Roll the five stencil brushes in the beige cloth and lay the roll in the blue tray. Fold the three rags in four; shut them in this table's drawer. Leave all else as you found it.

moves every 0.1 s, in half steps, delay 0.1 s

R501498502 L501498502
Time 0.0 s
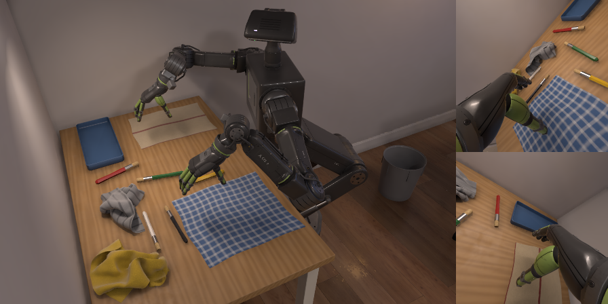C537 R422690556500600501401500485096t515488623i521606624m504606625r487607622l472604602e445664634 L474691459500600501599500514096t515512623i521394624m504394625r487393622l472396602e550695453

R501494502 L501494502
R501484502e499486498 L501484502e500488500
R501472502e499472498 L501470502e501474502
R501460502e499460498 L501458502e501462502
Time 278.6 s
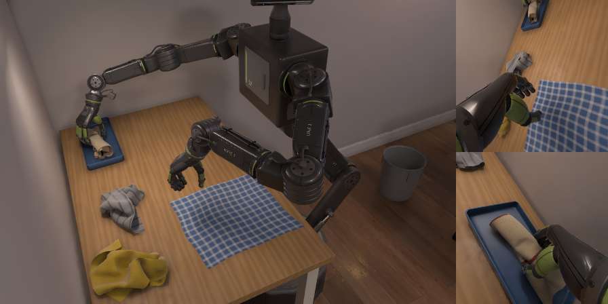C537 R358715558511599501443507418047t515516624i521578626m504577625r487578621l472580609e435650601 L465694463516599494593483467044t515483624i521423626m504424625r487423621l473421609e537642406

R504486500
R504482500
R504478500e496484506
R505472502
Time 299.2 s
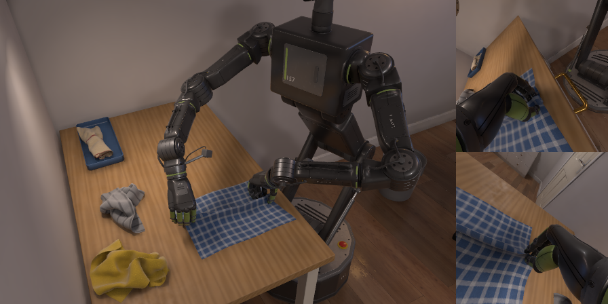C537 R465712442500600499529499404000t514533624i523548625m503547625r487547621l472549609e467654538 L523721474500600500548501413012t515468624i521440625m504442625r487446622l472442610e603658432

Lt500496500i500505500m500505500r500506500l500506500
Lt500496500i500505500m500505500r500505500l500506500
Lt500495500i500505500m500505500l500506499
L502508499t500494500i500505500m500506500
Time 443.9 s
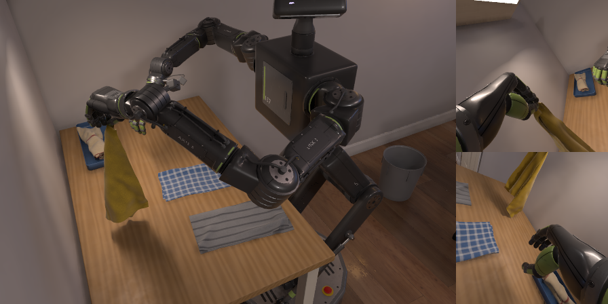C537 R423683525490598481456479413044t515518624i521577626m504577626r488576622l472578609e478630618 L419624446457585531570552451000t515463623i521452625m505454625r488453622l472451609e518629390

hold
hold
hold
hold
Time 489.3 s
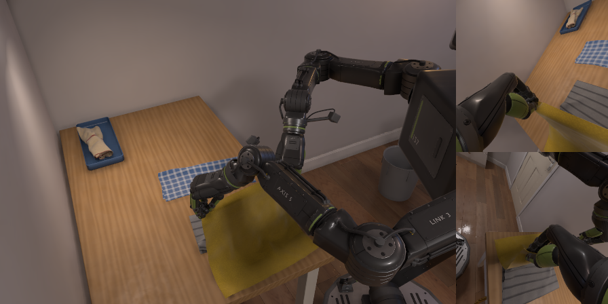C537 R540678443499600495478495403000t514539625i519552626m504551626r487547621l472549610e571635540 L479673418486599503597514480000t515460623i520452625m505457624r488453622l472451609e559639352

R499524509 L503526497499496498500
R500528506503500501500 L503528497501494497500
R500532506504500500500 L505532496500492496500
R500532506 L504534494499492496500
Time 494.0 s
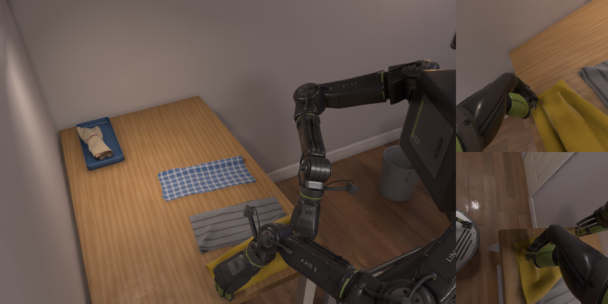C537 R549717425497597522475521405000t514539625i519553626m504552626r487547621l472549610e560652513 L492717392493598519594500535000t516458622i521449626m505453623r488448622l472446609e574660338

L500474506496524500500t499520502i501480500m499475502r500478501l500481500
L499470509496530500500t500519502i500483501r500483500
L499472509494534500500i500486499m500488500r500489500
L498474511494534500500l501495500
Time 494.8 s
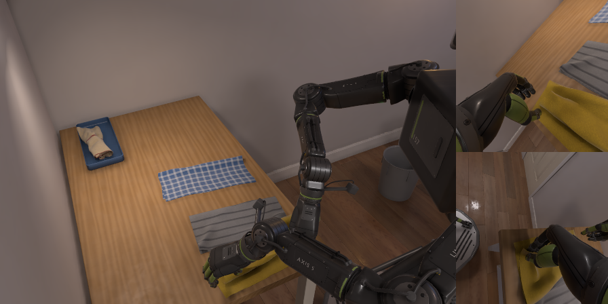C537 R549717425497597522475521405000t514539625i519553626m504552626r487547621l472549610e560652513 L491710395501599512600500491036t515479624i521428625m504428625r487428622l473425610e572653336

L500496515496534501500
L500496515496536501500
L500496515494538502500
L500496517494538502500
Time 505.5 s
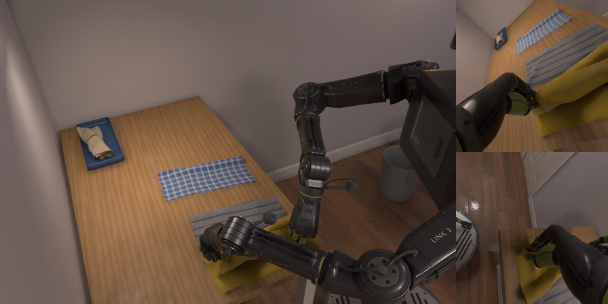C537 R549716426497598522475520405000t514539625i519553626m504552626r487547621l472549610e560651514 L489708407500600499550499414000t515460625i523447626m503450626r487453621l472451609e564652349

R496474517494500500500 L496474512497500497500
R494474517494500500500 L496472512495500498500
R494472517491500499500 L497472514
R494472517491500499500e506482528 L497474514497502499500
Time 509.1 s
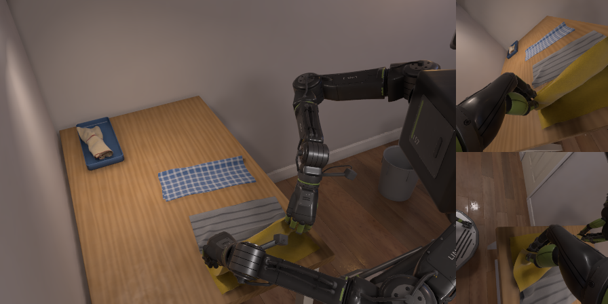C537 R547709429497598522474520405000t514539625i519553626m504552626r487547621l472550610e560646517 L490707399491598516549519415000t515459625i523447626m503450626r487453621l472451609e572657338

R507518491 L506522487
R509520490 L506526489503500501500
R507520491 L505526492503500503500
R507520491 L507526491
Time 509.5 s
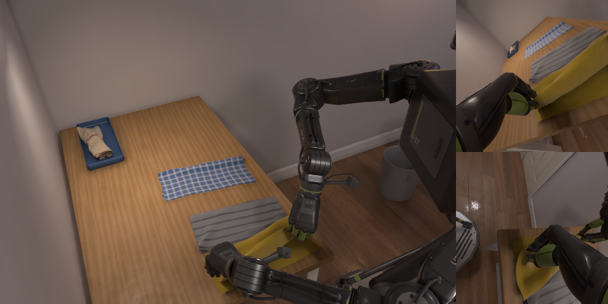C537 R549713426497597522475521406000t514539625i519553626m504552626r487547621l472550610e559649514 L491712397490598519549522415000t515459625i523447626m503450626r487453621l472451609e575661338

R506516493 L505520492503500501500
R505512496 L504516494
hold
hold
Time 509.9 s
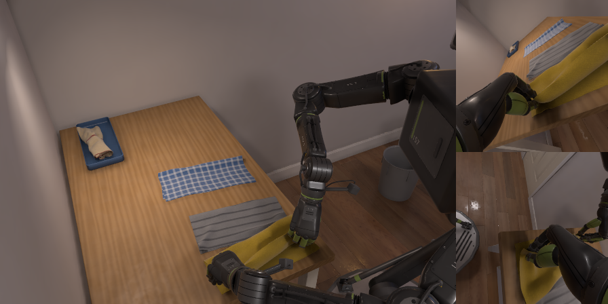C537 R549717424497597522475521406000t514539625i519553626m504552626r487547621l472550610e560651512 L492718395489597521548524416000t515459625i523447626m503450626r487453621l472451609e577664338

R503498503
hold
hold
hold
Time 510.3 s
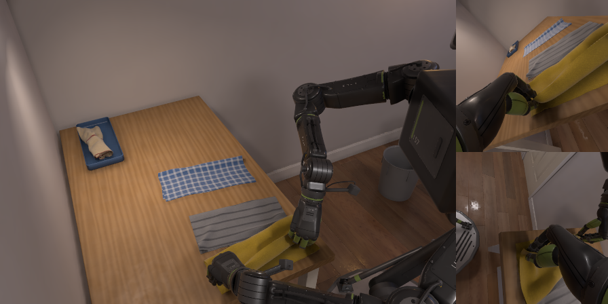C537 R550717424497597522475521406000t514539625i519553626m504552626r487547621l472550610e560651512 L492718395489597521548524416000t515459625i523447626m503450626r487453621l472451609e577664338

R503498501504496499500 L502498499503500501500
R502498499509492496500 L504498499506500504500
R502496499513488495500 L506498498507500506500
R503496497513486495500 L506496500508500505500
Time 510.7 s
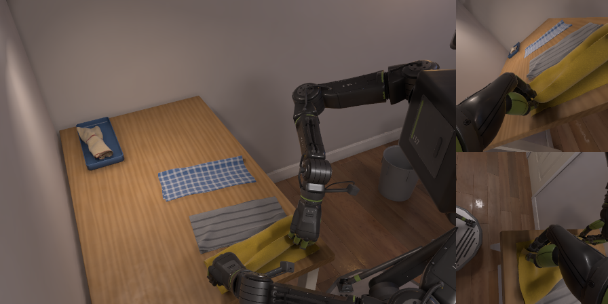C537 R550717424498596528481527406000t514539625i519553626m504552626r487547621l472550610e558650508 L493718394486596524548528417000t515459625i523447626m503450626r487453621l472451609e578665337

R503496497517484495500 L504496500511500506500
R503498497519482495500 L506496500511500506500
R503498497519482495500 L506498500511500506500
R504498499520482496500 L506498500512500508500
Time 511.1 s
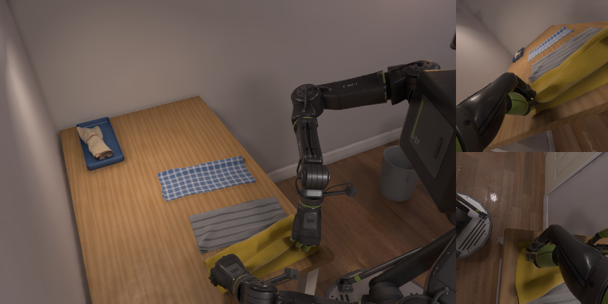C537 R550717424498592539492538408000t514539625i519553626m504552626r487547621l472549610e556648503 L493717394483594530547535419000t515459625i523447626m503450626r487453621l472451609e580667336

R506498498522480496500 L508498499512500508500
R506498498523480498500 L508496499512500508500e512510497
R505498496521482498500 L506496500511500506500
R504498499519482499500 L506498500511500506500
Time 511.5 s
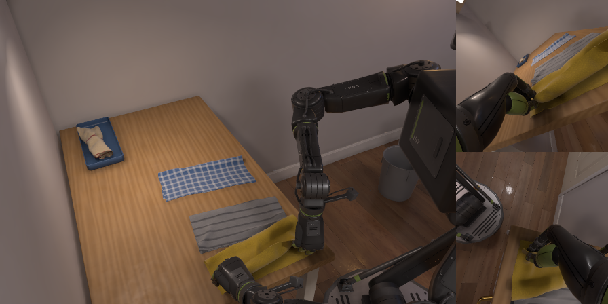C537 R550717423493585552506553415000t514539625i519553626m504552626r487547621l472549610e555645493 L494717394477589539544545422000t515459625i523447626m503450627r487453621l472451609e584670336

R504498499517484500500 L506498500511500506500
R504498499515488500500 L504496500508500505500
R504498499511490502500 L504496500506500504500
R503498501509492501500 L505498502503500503500
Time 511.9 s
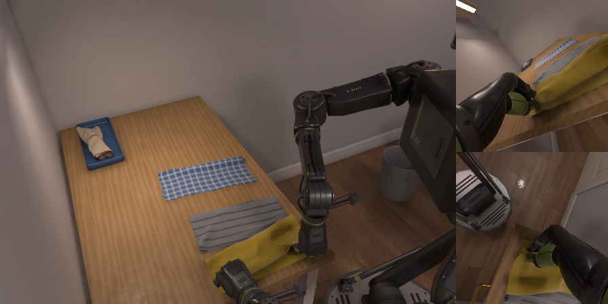C537 R551717423487577562515563424000t514540625i519553626m504552626r487547621l472549610e555644484 L495717394474585545542552426000t515459625i523447626m503450627r487453621l472451609e586674336

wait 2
L501496502
hold
R503498501
hold
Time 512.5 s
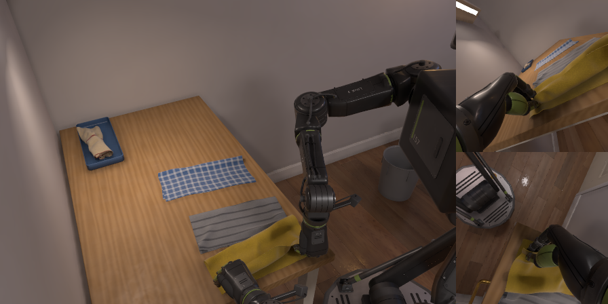C537 R550717423486576563517565426000t514540625i519553626m504552626r487547621l472549610e555643482 L495717394473585546542553426000t515459625i523447626m503450627r487453621l472451609e587674336

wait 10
Lt502479491i497511495m501507496r500499500l500499500
Lt501492496i498501498m501497498r499491501l498493501
Lt500510499i498488499m501484499r499484501l498482501
Lt500520500i499483500m501481500r500474502l500478500
Lt500523500i499481499m501484499r500482500
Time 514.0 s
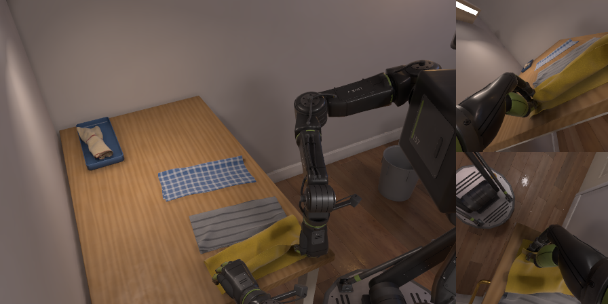C537 R550717423486576563517565426000t514540625i519553626m504552626r487547621l472549610e555643482 L495717394473585546542553426013t515466624i521438625m504438625r486438623l470436610e587674336

Lt500514501i500489500m500490500r501490499l502491499
Lt500505500l501495500
hold
Lt500499500i500501500
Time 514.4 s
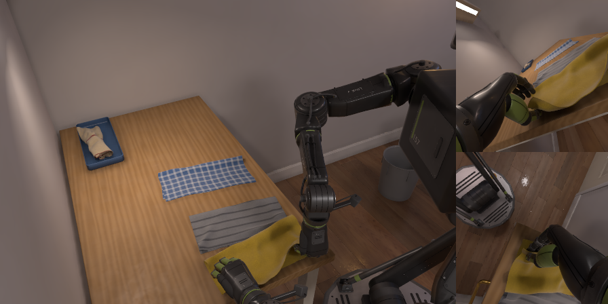C537 R550717423486576563517565426000t514540625i519553626m504552626r487547621l472549610e555643482 L495717394473585546542553426037t515480624i521427625m504428625r487428622l472426609e587674336

L503494501
L503490501499500498500
L503486501494500496500
L503484501489500494500
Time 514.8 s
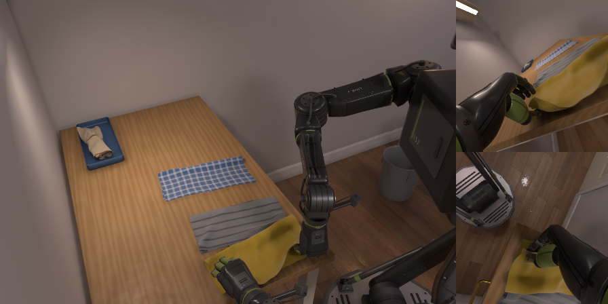C537 R550717423486576563517565426000t514540625i519553626m504552626r487547621l472549610e555643482 L495716394474585545543552426036t515479624i521428625m504428625r487428622l472425610e587674336

L503480501483500489500
L501476504480500488500
L500474506478500487500
L499474509475500486500
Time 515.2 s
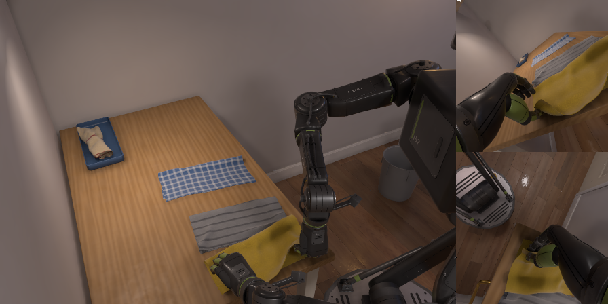C537 R550717423486576563517565426000t514540625i519553626m504552626r487547621l472549610e555643482 L495713393480592534546539420036t515479624i521428625m504428625r487428622l472425610e584667333

L498474511475500486500
L498478516475500486500
L497480520475500484500
L495484521475500486500
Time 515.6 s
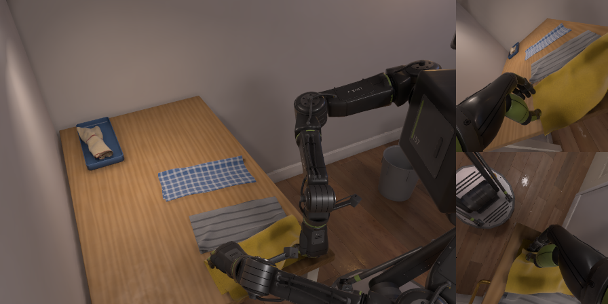C537 R550717423486576563517565426000t514540625i519553626m504552626r487547621l472549610e555643482 L494708396492599515549517415036t515479624i521428625m504428625r487428622l472425610e575657335

L496490523478500487500
L497496520481500490500
L499496513487500494500
hold
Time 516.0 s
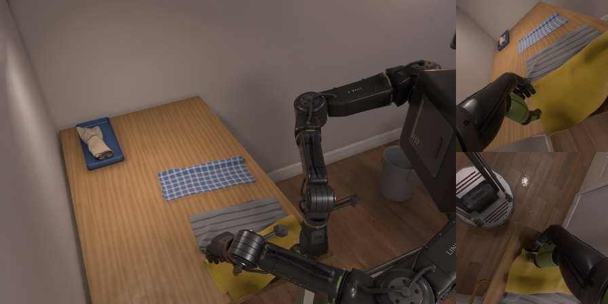C537 R550717423486576563517565426000t514540625i519553626m504552626r487547621l472549610e555643482 L493707399499600501550501413036t515479624i521428625m504428625r487428622l472425610e569652340

L503496503497500499500
L503498501
hold
hold
hold
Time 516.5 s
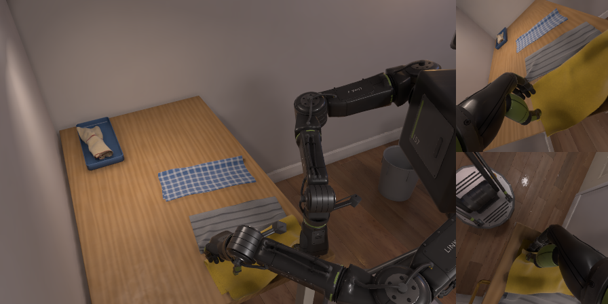C537 R550717423486576563517565426000t514540625i519553626m504552626r487547621l472549610e555643482 L493707399500600500550500413036t515479624i521428625m504428625r487428622l472425610e569652340

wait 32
R501498502498500501500 L504498500500492500500t500504500i500496500m500496500r500496500l500496500
R501498502496502500500 L506498498500484500500e506492487
R501496504494502500500 L507498495500480500500r500496500
R503496503494502500500 L507496491500476500500
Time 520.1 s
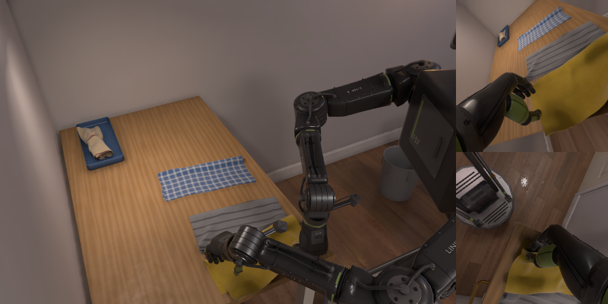C537 R550717423486577562516563424000t514540625i519553626m504552626r487547621l472549610e555644484 L494707398500600500556500417042t515482624i521424625m504424625r487424622l472422610e570651338

R501498504494504500500 L510498492500472500500
R501498504493504498500 L509500490500468500500
R501498504491504499500 L508500493500466500500
R501498504492504501500 L509498490498466501500
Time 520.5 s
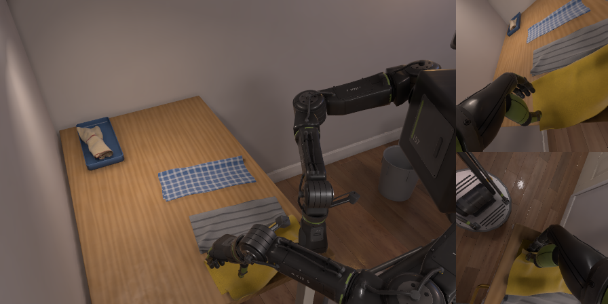C537 R550717423488581558515559421000t514540625i519553626m504552626r487547621l472549610e555644487 L495707396500600501573501431044t515483624i521424625m504424625r487423622l472421610e573650333

R499496503492504501500 L510498492498464501500
R501496502489504500500 L509500490500462500500
R501498504490504502500 L510500492500462500500
R500498504490504502500 L510500492500464500500
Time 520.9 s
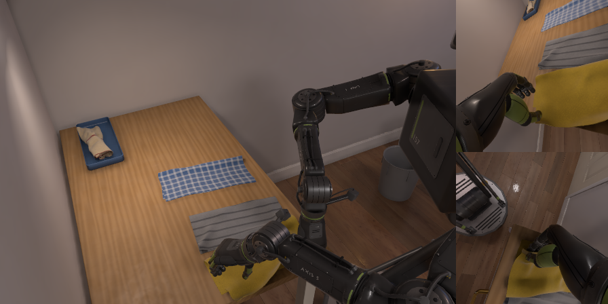C537 R550716423489584553512554416000t514540625i519553626m504552626r487547621l472549610e555645491 L497708394500600501588500453044t515483624i521424625m504424625r487423622l472421610e576651331

R501498504492504501500 L508498493500466500500
R501498504492506501500 L506500493500466500500
R501498504492504501500 L507500495500466500500e497502503
R500496504492504501500 L507500497500468500500
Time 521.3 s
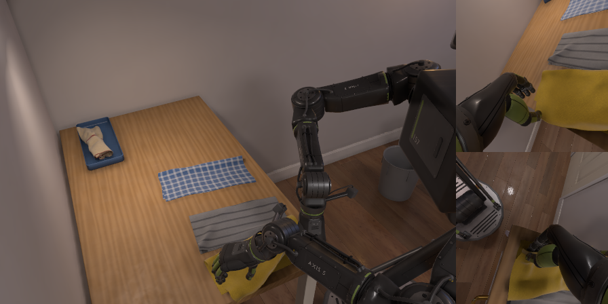C537 R550717423490587548509549413000t514540625i519553626m504552626r487547621l472549610e555645494 L498708392500600501596501473044t515483624i521424625m504424625r487423622l472421610e576652331

R500496504492506501500 L507500497498468501500
R501498504490506502500 L507504497498466501500
R500500504490506502500 L507504497500464500500
R501498504491506504500 L507506497500466500500
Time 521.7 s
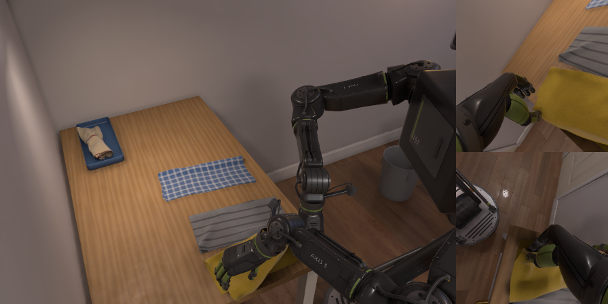C537 R550716424491590543505543410000t514540625i519553626m504552626r487547621l472549610e556646498 L499709391499600500600501498044t515483624i521424625m504424625r487423622l472421610e576654332

R501498504493506503500 L507508497500466500500
R501498502494504502500 L507508497500468500500
R501498502496502501500 L506508500499470498500
R501500504498502501500 L506510498497472499500
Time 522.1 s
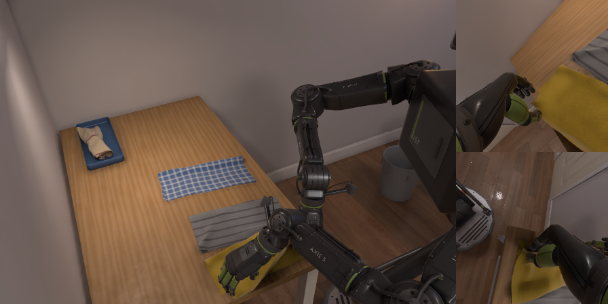C537 R550717424491592538501538408000t514540625i519553626m504552626r487547621l472549610e556647502 L501711390499600501597501526044t515483624i521424625m504424625r487423622l472421610e574657336

L506512500498474501500
R501498502 L506514500500478500500
L504520500500482500500
L504526500500486500500
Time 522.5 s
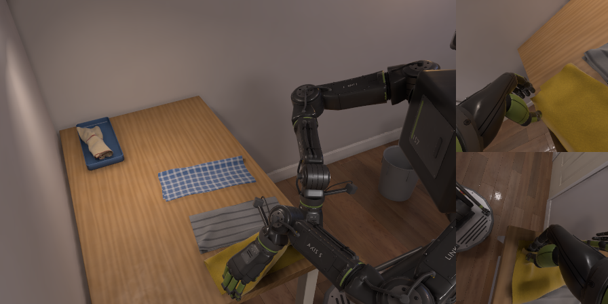C537 R550717424491592537500538407000t514540625i519553626m504552626r487547621l472549610e556648502 L501714390499600500591500541044t515483624i521424625m504424625r487423622l472421610e573660339

L505518502500492500500
hold
hold
hold
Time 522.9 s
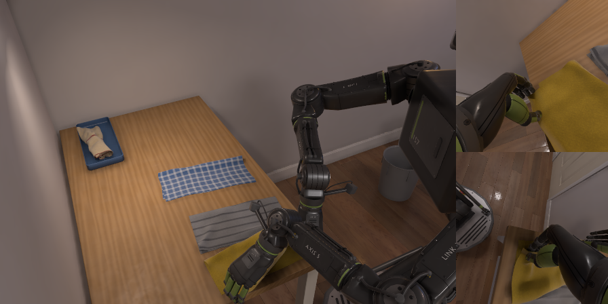C537 R550717424491592538500538407000t514540625i519553626m504552626r487547621l472549610e556648502 L502718389500600500588500547044t515483624i521424625m504424625r487423622l472421610e573662341

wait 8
L503500501
L503506501
L501512504
L502516506
L502516506
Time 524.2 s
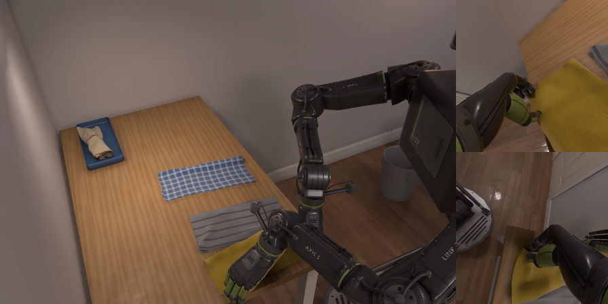C537 R550717424491592538500538407000t514540625i519553626m504552626r487547621l472549610e556648502 L502719389500600500588500547044t515483624i521424625m504424625r487423622l472421610e573662341

L503512503
L503510503
L503512503
L503510501t501500500
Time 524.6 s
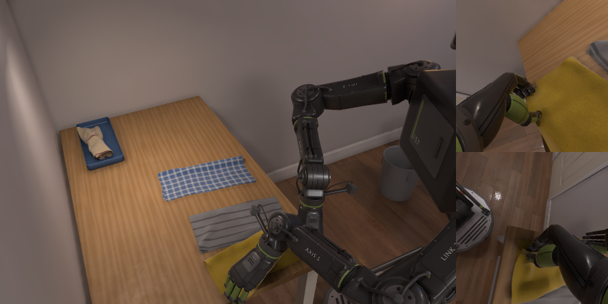C537 R550717424491592537500538407000t514540625i519553626m504552626r487547621l472549610e556648502 L502721390499600500588501547044t514483624i521424625m504424625r487423622l472421610e574664342

hold
L503508501
hold
L505506502m501498501
Lt502499500i500499501
Li500499501
hold
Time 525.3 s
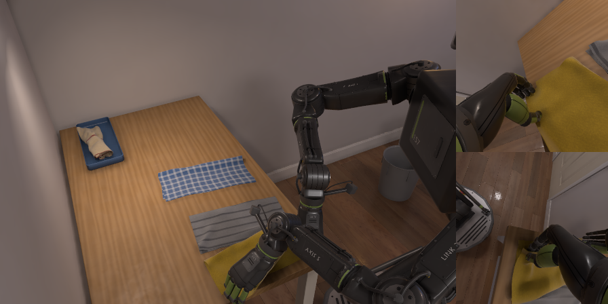C537 R550717424491592537500538407000t514540625i519553626m504552626r487547621l472549610e556648502 L502721390499600500588501547044t515483624i521424626m505424625r487423622l472421610e574664342

Lt501499500i500498500
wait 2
L503506501m499498500
L503506501499500498500t500495500i500505500m499504500r500505500l500504500
L503506501498500501500
Li500505500m500505500r500505500
L507506502t500495500i500506500m500505500r500505500l500504500
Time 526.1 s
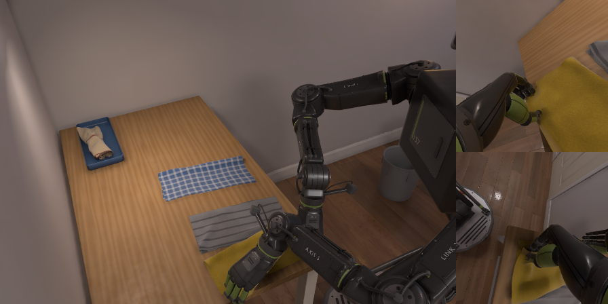C537 R550717424491592537500538407000t514540625i519553626m504552626r487547621l472549610e556648502 L502721390498600500588502547040t515482624i521426626m504426625r487427622l472424610e574664342

L507506502i500505500m500505500r500505500l500504500
L507506502t500496500i500506500m500505500r500505500l501504500
L507506502t500495500i500506500m500505500r500506500l501505500
L507506502t500495500i500506500m500505500r500505500l500505500
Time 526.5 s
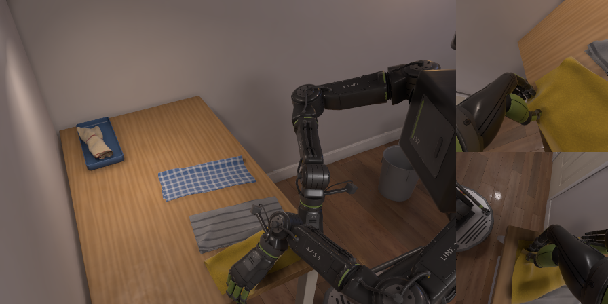C537 R550717424491592537500538407000t514540625i519553626m504552626r487547621l472549610e556648502 L502721390498600500588502547032t515479624i521432626m504432625r487432622l472428610e574664342

L507506502t500495500i500506500m500505500r500506500l500505500
L507506502t500494500i500506500m500505500r500506500l500506500
L507506502t500494500i500506500m500505500r500506500l500506500
L507506502t500493500i500507500m500505500r500506500l500506500
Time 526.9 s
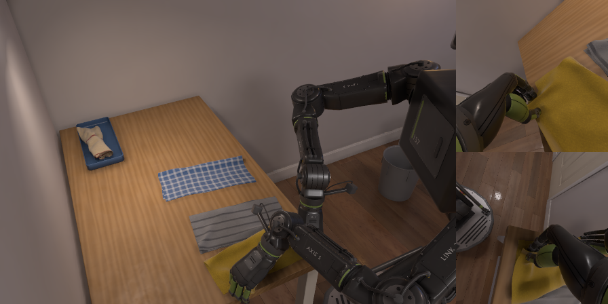C537 R550717424491592537500538407000t514540625i519553626m504552626r487547621l472549610e556648502 L503721391498600500588502547022t515476625i521438626m504438625r487439622l472434610e574664342

L507508502t500493499i500507499m500505500r500506500l500506500
L507508502t500492499i500507499m500505500r500506500l500506500
L507506502t500492499i500507499m500505500r500506500l500506500
L506506500m500505500r500506500l500506499
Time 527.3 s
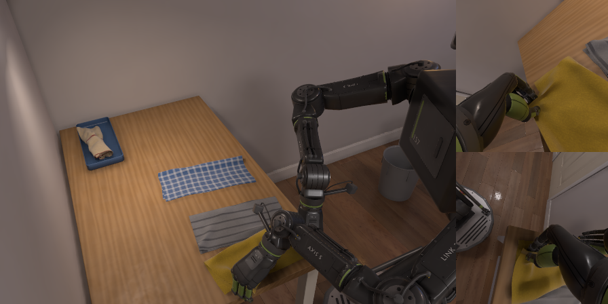C537 R550717424491592537500538407000t514540625i519553626m504552626r487547621l472549610e556648502 L504721391498600500588502547009t515471625i521447625m504445625r487447622l472443610e574664342

L506506500t500493500i500505499m500505500l500506499
L507506502t500498500i500504499m500505500l500505500
L507506502m500505500
L507506502t500492498m500502499
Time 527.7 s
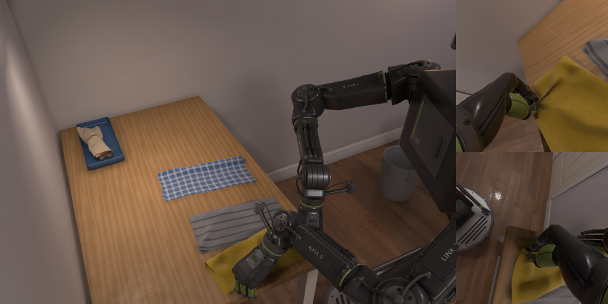C537 R550717424491592537500538407000t514540625i519553626m504552626r487547621l472549610e556648502 L504721392498600500588502547001t515467625i521452625m504450626r487452622l472450609e574664342

L509506501t501488497i500504499m501502499
L509506501t501485496i499505498
L507506502
Lm500503499
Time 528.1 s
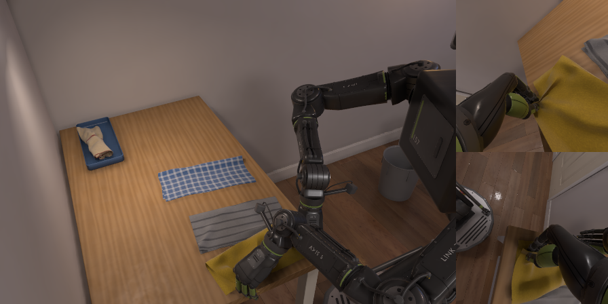C537 R550717424491592537500538407000t514540625i519553626m504552626r487547621l472549610e556648502 L505721392498600500588502547000t515465625i521452625m504451625r487452622l472451610e574665342

hold
hold
L507508502
hold
hold
L504508500
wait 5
Rt503522491i500485494 Lt502482494i500508497m500504498
Rm501493497 L504506500t502479493i500510496
R501494502 L505496502t502478492
